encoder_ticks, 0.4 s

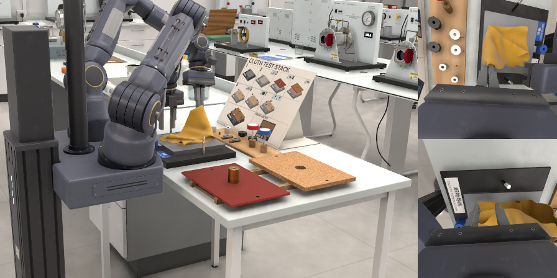R joints -42 63 18 84 -34 57 -16, 344 191 75, 0 0 -100, 100 5 0, 34. L joints 11 34 9 91 -6 63 -87, 476 195 134, -13 -34 -93, -99 0 14, 2. Torso joints 525. Base. Camera -486 -1531 593, 48 83 -28, 87 -50 2
1569,2764,2252,3001,1660,2696,1870,34,2170,2431,2151,3084,1980,2766,1054,2,525,0,0,2048

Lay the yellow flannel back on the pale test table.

1573,2790,2244,3006,1644,2666,1858,34,2170,2431,2151,3083,1980,2766,1054,2,525,0,0,2048
